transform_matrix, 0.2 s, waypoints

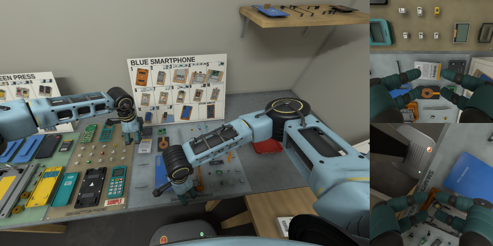R 274 -15 34, -7 -3 -100, 89 46 -7, 11, tips 19 -13 109, 19 14 109, -19 13 109, -19 -13 109. L 512 157 75, 0 0 -100, 100 -2 0, 31, tips 19 23 109, 19 -24 109, -19 -24 109, -19 24 109. Base. Head -8 50. Camera 130 -9 600, 64 -8 -77, -13 -99 0
right matrix: -0.460 0.886 -0.065 0.274 0.888 0.459 -0.032 -0.015 0.002 -0.073 -0.997 0.034; gripper: 0.011; thumb: 0.019 -0.013 0.109; index: 0.019 0.014 0.109; middle: -0.019 0.013 0.109; ring: -0.019 -0.013 0.109
left matrix: 0.017 1.000 -0.002 0.512 1.000 -0.017 -0.001 0.157 -0.001 -0.002 -1.000 0.075; gripper: 0.031; thumb: 0.019 0.023 0.109; index: 0.019 -0.024 0.109; middle: -0.019 -0.024 0.109; ring: -0.019 0.024 0.109
base: 0.000 0.000 0.000
head: -0.131 0.872

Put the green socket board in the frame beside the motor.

right matrix: -0.572 0.819 -0.044 0.285 0.820 0.570 -0.042 -0.042 -0.009 -0.060 -0.998 0.034; thumb: 0.019 -0.014 0.109; index: 0.019 0.013 0.109; middle: -0.019 0.013 0.110; ring: -0.019 -0.013 0.110
